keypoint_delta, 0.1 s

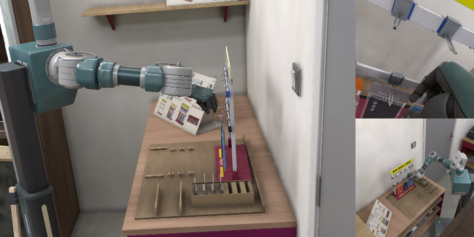R 86 630 1686, 27 95 17, 93 -22 -29, 4, tips 15 33 124, 16 61 126, 7 44 74, -10 41 65, -22 40 58. Base. Camera 903, -3 36 93, 100 8 0

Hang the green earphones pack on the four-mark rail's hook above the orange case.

R477519461500500499492502502t500500500i499499499m500500500r500499501l500500501 B500500500
